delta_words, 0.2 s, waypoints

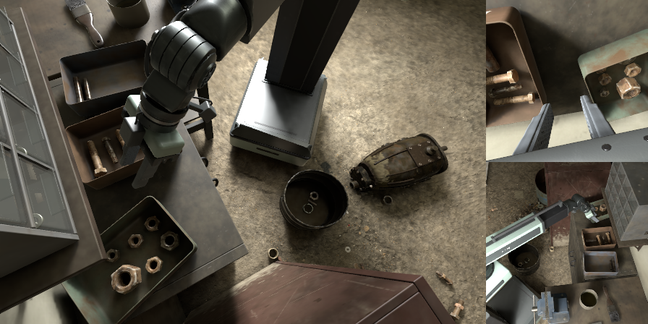R -182 470 154, -48 81 -34, 56 -1 -83, 43. Camera 1490, 6 93 35, 100 -6 0

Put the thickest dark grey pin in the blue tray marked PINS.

R left 7 down 12 away 50 tipaway 3 cw 3 tipright 4
